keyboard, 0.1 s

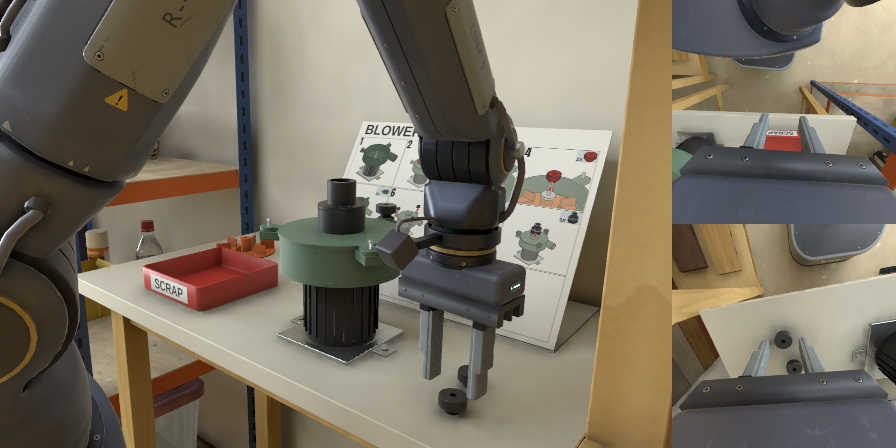R 117 265 485, 0 100 0, -70 0 72, 42. L -341 124 693, 0 100 0, -72 0 69, 42. Base. Camera 304, 0 23 97, 100 0 0

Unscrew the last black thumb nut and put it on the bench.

R> a1 r21 w3 e1
